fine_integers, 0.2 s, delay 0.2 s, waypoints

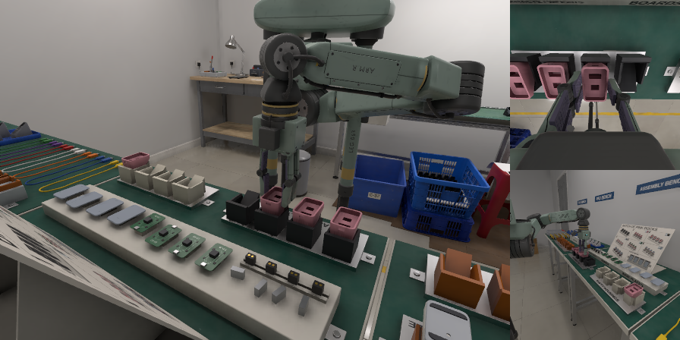R 589 1 55, 0 0 -100, -22 -98 0, 41. Base. Camera 1068 118 309, -87 -29 -39, -32 95 1
58923,137,5485,31205,-3444,-39,4075,0,0,0

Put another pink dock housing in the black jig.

58937,134,4980,31245,-3368,-50,3547,33,-35,0
